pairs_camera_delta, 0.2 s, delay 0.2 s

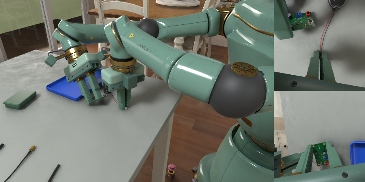R -127 20 619, 38 92 -9, -75 36 55, 29. L -38 40 620, -1 85 52, 81 -29 50, 5. Camera 371, 2 -85 -52

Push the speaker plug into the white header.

R: position x=+0 y=+0 z=+0 grip=-29 | L: position x=-1 y=-5 z=-1 rotation rx=+0.3 ry=+0.0 rz=+0.0 grip=-5
